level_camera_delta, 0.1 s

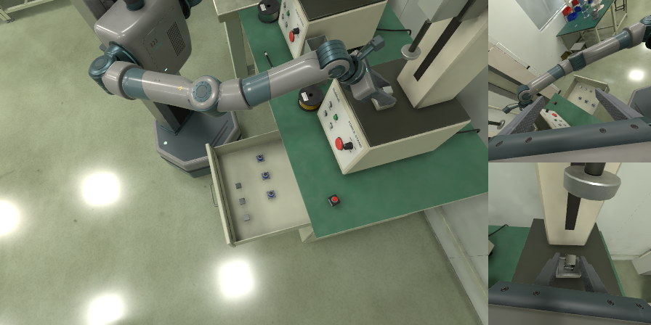R 345 696 490, 74 67 7, 10 0 -99, 50. L -4 479 743, -19 56 -80, -78 41 48, 128. Camera 1721, -10 92 38, 99 11 0

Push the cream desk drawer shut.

R498499499 L500500500500500500500
